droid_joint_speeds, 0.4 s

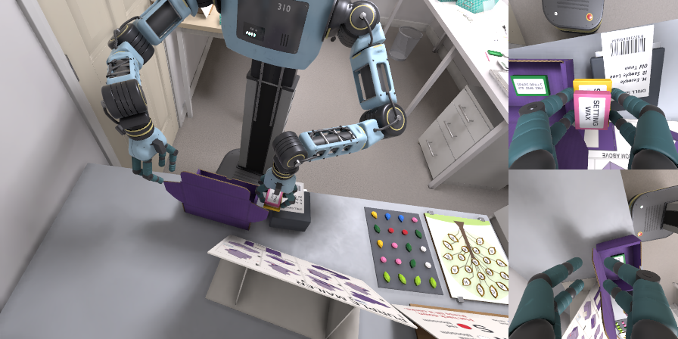R joints 61 27 -53 78 66 -97 -129, 560 -131 994, 4 17 -98, -98 19 0, 28, tips 19 -22 131, 19 22 131, -19 22 131, -19 -22 131. L joints 45 38 -58 100 57 -96 -36, 460 172 897, 0 0 -100, -7 100 0, 44, tips 18 29 131, 19 -31 131, -19 -31 131, -19 30 131. Torso joints 768. Base. Camera 880 176 1582, -58 -11 -81, -32 94 10

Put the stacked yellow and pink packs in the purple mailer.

[0.00, 0.00, 0.00, 0.00, 0.00, 0.00, 0.00, 0.75, 0.000, 0.000, 0.000, 0.000, 0.000, 0.000, 0.000, 0.000, 0.000, 0.000, 0.000, 0.000, 0.15, -0.65, -0.17, -0.46, -0.18, -0.04, 0.19, 0.74, 0.000, 0.000, 0.000, 0.000, 0.000, 0.000, 0.000, 0.000, 0.000, 0.000, 0.000, 0.000, 0.000, 0.000, 0.000, 0.000]
